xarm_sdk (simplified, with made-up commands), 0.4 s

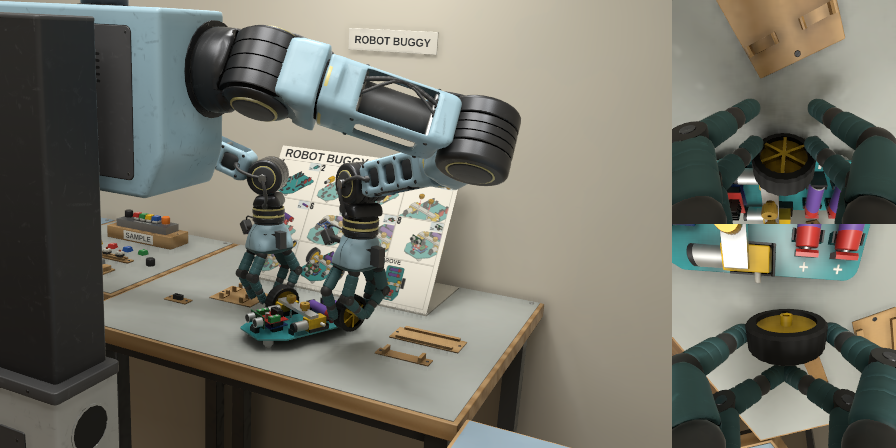R 354 -250 69, 0 0 -100, 93 -37 0, 56, tips 19 -34 130, 19 38 131, -19 5 124, -19 -5 124. L 430 -36 39, -3 -6 -100, 90 -44 0, 38, tips 19 27 131, 19 -27 131, -19 -27 131, -19 27 131. Base. Camera -739 -737 534, 87 42 -25, 45 -89 4
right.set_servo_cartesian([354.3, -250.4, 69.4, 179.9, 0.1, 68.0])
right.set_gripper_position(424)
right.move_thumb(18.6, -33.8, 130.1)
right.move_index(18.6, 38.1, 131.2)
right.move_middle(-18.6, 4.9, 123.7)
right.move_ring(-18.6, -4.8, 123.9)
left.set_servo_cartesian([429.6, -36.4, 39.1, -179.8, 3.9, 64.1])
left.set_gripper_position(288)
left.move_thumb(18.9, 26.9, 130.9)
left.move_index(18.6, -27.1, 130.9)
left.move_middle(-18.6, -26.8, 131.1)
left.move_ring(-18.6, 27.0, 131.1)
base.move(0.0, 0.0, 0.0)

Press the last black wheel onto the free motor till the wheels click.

right.set_servo_cartesian([335.7, -225.5, 47.2, 180.0, 0.1, 64.0])
right.set_gripper_position(313)
right.move_thumb(18.6, 7.3, 113.2)
right.move_index(18.6, -21.0, 99.2)
right.move_middle(-18.6, -20.3, 105.0)
right.move_ring(-18.6, 20.4, 105.2)
left.set_servo_cartesian([429.5, -37.0, 37.0, -179.9, 3.9, 64.1])
left.set_gripper_position(293)
left.move_thumb(18.9, 27.6, 130.6)
left.move_index(18.6, -27.5, 130.9)
left.move_middle(-18.6, -27.1, 131.1)
left.move_ring(-18.6, 27.3, 131.2)
base.move(0.1, 0.0, 0.0)
